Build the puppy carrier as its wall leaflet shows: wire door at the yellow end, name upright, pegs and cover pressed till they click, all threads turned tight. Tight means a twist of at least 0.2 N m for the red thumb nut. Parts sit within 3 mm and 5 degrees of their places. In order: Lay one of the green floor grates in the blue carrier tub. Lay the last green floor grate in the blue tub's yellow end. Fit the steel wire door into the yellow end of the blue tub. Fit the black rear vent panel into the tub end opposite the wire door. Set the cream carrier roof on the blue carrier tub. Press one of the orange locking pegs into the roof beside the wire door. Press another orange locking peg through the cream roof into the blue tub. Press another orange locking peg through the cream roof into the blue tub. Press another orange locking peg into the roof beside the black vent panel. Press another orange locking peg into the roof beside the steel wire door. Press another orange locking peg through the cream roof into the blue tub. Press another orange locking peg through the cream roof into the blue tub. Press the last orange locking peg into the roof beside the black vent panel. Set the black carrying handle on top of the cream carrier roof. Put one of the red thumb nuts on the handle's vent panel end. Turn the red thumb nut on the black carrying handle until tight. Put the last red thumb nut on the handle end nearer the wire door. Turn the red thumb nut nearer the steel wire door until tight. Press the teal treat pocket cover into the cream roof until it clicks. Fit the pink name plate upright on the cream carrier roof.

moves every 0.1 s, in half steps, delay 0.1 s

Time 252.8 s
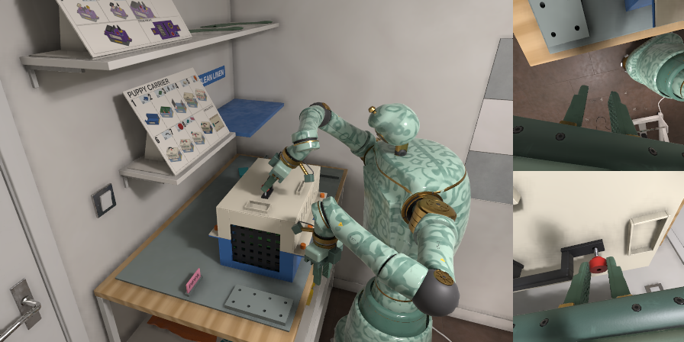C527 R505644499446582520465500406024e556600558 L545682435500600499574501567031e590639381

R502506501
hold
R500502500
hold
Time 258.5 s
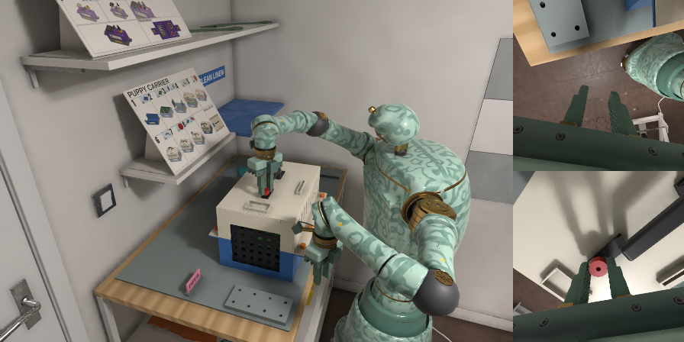C527 R505648499500600500588500547024e553606552 L545681435500600499574501567031e591639381

R502500501500608500500
R502500501500608500500
R502500501501606498500
R504498501501606498500
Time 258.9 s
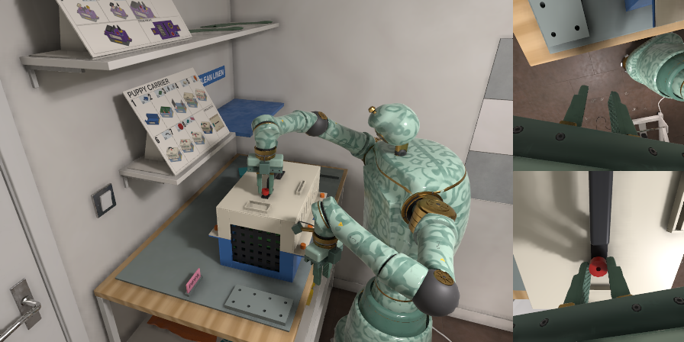C527 R505648499500600500595500469024e553606552 L545681435500600499574501567031e591639381

R504498501500608500500
R504498501500608500500
R502498501501606498500
R502498501501606498500
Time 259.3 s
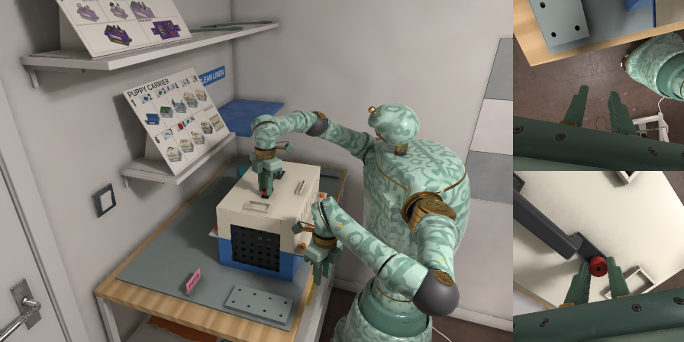C527 R505648499500600500543500410024e553607552 L545681435500600499574501567031e591639381

R502498501500608500500
R502498501498608499500
R502498501500606500500
R502498501500606500500
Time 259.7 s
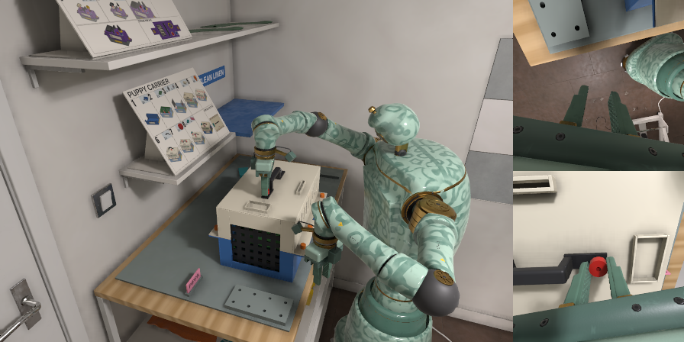C527 R505648499500600500465500406024e552607553 L545681435500600499574501567031e591639381

R502498501500606500500
R502498501501604498500
R502498501500606500500
R502498501500608500500
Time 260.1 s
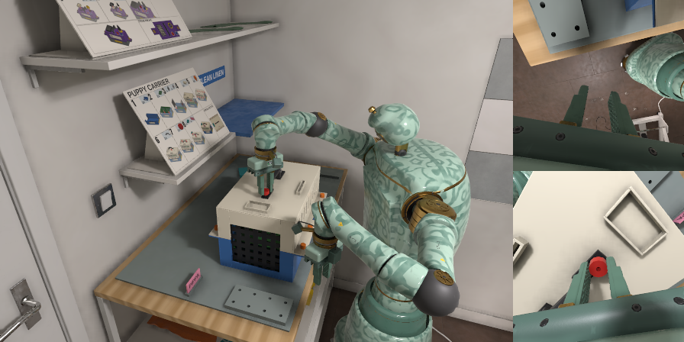C527 R505648499500600501408500460024e552607553 L545681435500600499574501567031e591639381

R502498501498606499500
R502498501498606499500
R502498501501608498500
R502498501501608498500
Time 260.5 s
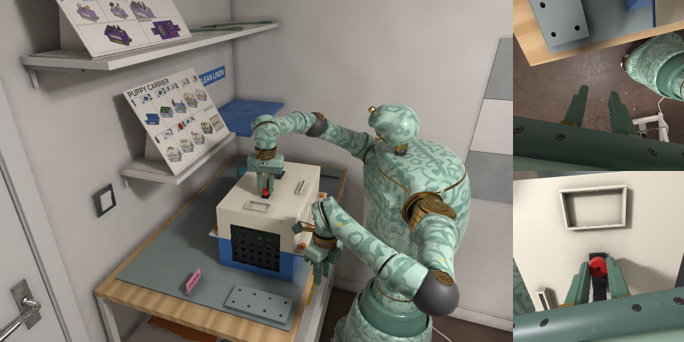C527 R505648499499600500408499539023e552608553 L545681435500600499574501567031e591639381

R502498501500582500500
R502498501498540499500
hold
R502498501500500500500
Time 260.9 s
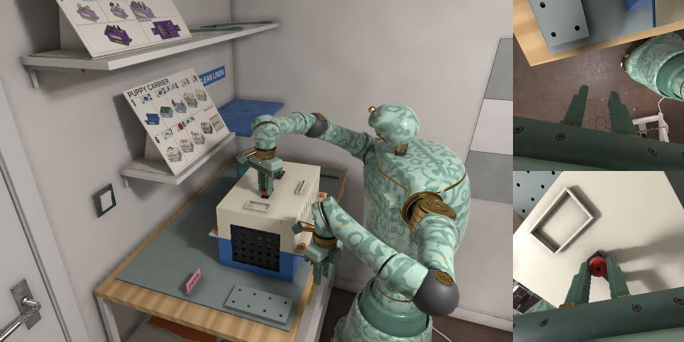C527 R505648499500600500436500577023e552608553 L545681435500600499574501567031e591639381

hold
hold
R502498501500452500510
R502498501498402499500
R502498501498384499500
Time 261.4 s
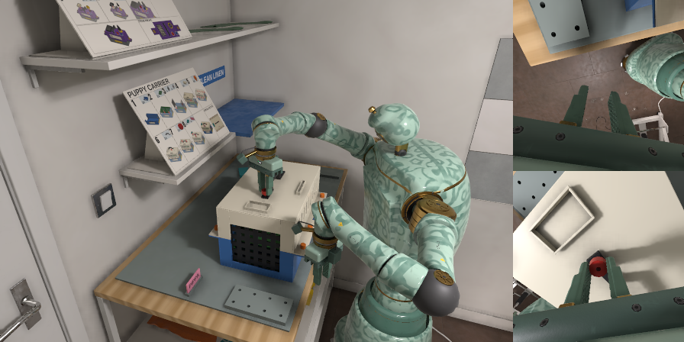C527 R505648499500600500419500559033e552608553 L545681435500600499574501567031e591639381

R501500502499386502500
R502500501499386502500
R502498501499384502500
R502498501499384502500
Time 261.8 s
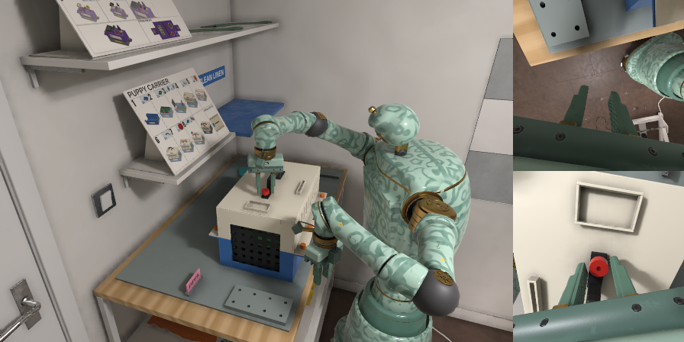C527 R506648499500600500403500477033e552607553 L545681435500600499574501567031e591639381

R502500501501384502500
R500500500501384502500
R500498500500384500500
R500498500500386500500
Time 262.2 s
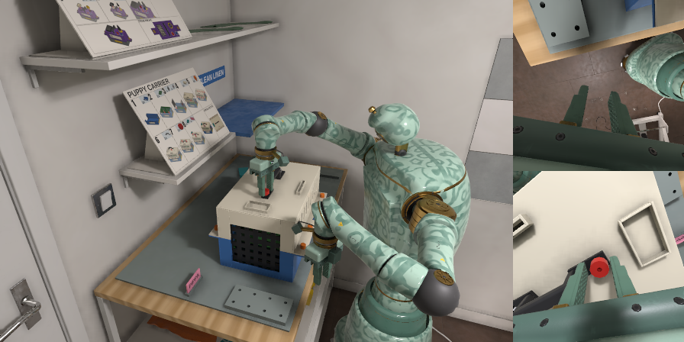C527 R506648499500600500456500410033e553607553 L545681435500600499574501567031e591639381

R502498501499386502500
R502498501499384502500
R502498501500384500500
R500500500500384500500
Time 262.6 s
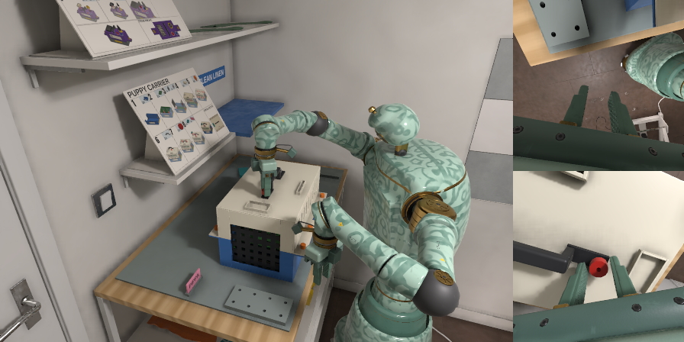C527 R506648499500600500541500409033e553606552 L545681435500600499574501567031e591639381

R500500500499386502500
R502500501499384502500
R502498501500386500500
R502498501500386500500
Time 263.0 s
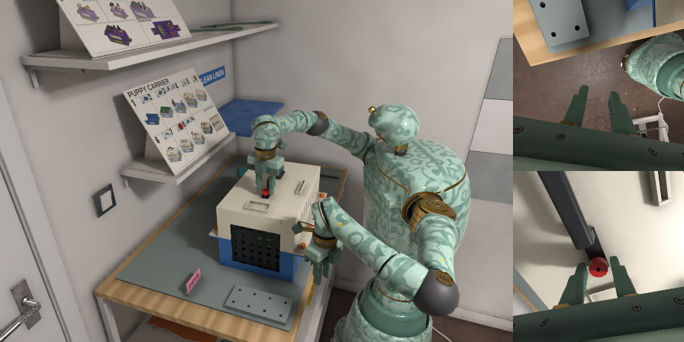C527 R506648499500600500596500472033e553606552 L545681435500600499574501567031e591639381

R502498501500384500500
R501498502499384502500
R500500500499386502500
R500500500500384500500
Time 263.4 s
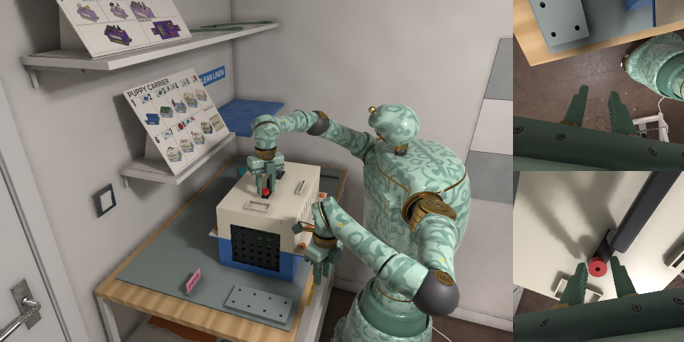C527 R506648499499600500583500555033e553606553 L545681435500600499574501567031e591639381

R500500500500390500486
R502498501500434500500
R502498501500476500500
hold
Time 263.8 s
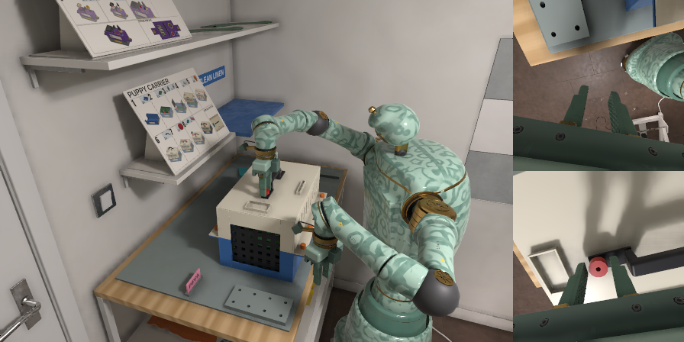C527 R505648499500600500535500594033e553606553 L545681435500600499574501567031e591639381

hold
hold
hold
hold
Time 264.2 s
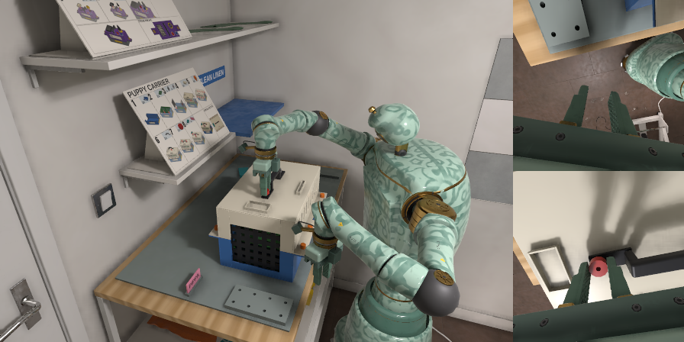C527 R505648499500600500534500594025e553606552 L545681435500600499574501567031e591639381

R502498501500508500500
R502498501500550500500
R502498501500592500500
R501498502500612500500
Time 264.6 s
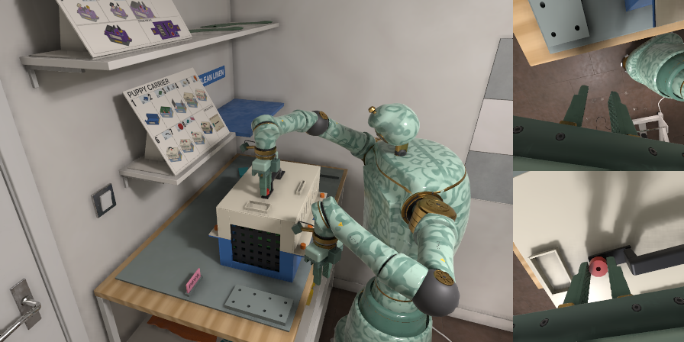C527 R505648499500600500557500582025e553606552 L545681435500600499574501567031e591639381

R501500502500614500500
R501500502501616498500
R501500502501614498500
R502500501501616498500
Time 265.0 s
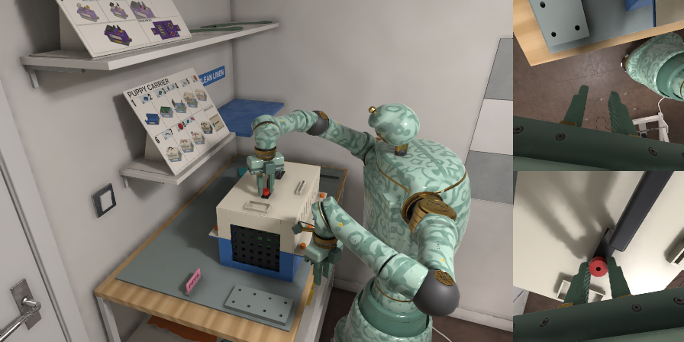C527 R505648499500600500599500510025e553606552 L545681435500600499574501567031e591639381

R502498501501616498500
R501498502501616498500
R503498503500616500500
R504498501500616500500
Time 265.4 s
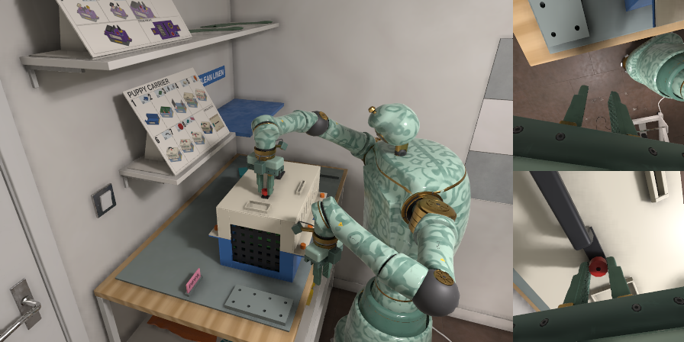C527 R505648499500600500572500430025e553606553 L545681435500600499574501567031e591639381

R504500501501616498500
R504500501501616498500
R504500501501614498500
R504498501499614498500
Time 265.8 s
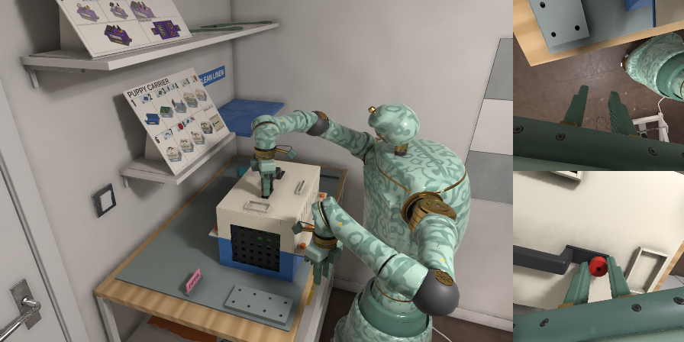C527 R505648499500600500492500400025e553606552 L545681435500600499574501567031e591639381

R504498501499614498500
R504498501501614498500e495508503
R504498501501616498500
R502500501501616498500
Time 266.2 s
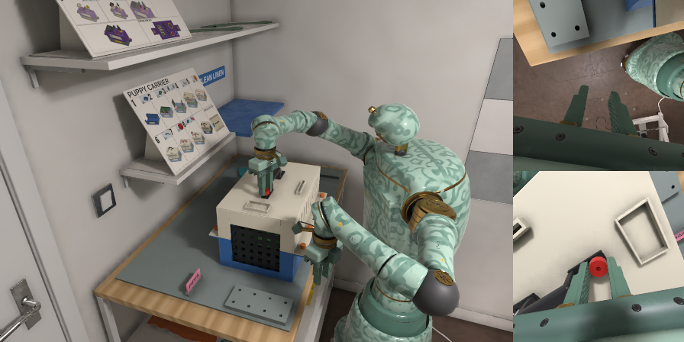C527 R505648499500600500419500441025e552607553 L544681435500600499574501567031e591639381

R502500501501616498500
R502498501501616498500
R502498501501616498500
R502498501501616498500
